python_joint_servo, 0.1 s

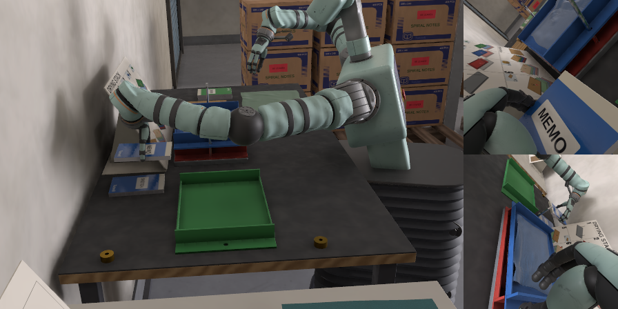R joints 94 98 -58 120 144 -66 -15, 466 -209 1018, 16 6 -99, 25 96 10, 27, tips 12 20 104, 18 59 105, 4 60 105. L joints 82 67 -43 52 145 -106 -32, 637 375 927, 1 0 -100, -34 94 0, 81, tips 13 13 102, 18 -95 100, 4 -95 101. Torso joints 138. Base. Camera 44 1509 1444, 27 -88 -39, -96 -28 -3
right.servo_j([1.648, 1.708, -1.004, 2.097, 2.517, -1.156, -0.262])
right.gripper.move(0.027)
right.move_thumb(0.012, 0.020, 0.104)
right.move_index(0.018, 0.059, 0.105)
right.move_middle(0.004, 0.060, 0.105)
left.servo_j([1.432, 1.177, -0.746, 0.913, 2.531, -1.858, -0.561])
left.gripper.move(0.081)
left.move_thumb(0.013, 0.013, 0.102)
left.move_index(0.018, -0.095, 0.100)
left.move_middle(0.004, -0.095, 0.101)
torso.move(0.138)
base.move(0.000, 0.000, 0.000)

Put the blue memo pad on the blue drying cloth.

right.move_thumb(0.012, 0.020, 0.105)
left.servo_j([1.427, 1.244, -0.736, 1.043, 2.567, -1.858, -0.471])
left.move_thumb(0.012, -0.004, 0.104)
left.move_index(0.017, -0.077, 0.105)
left.move_middle(0.004, -0.088, 0.102)
